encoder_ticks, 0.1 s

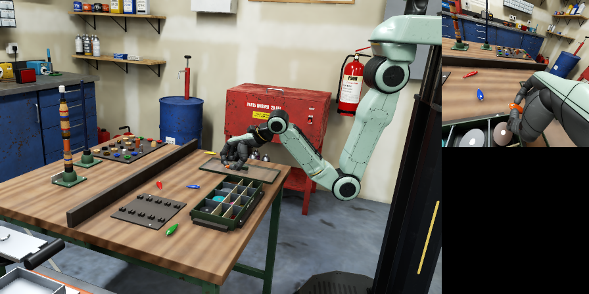R joints -10 5 132 -19 -96 51, 576 43 66, 28 24 -93, 73 -69 3, 4, tips 23 39 129, 25 70 131, 8 54 75, -13 52 67. Torso joints 493. Base. Camera 396 1270 562, 16 -93 -32, -98 -19 5
1936,2105,3546,1829,955,2629,4,23,39,129,25,70,131,8,54,75,-13,52,67,493,0,0,2048

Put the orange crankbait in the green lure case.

1917,2061,3585,1944,1000,2552,0,23,46,126,26,63,127,8,54,76,-13,52,68,493,0,0,2048
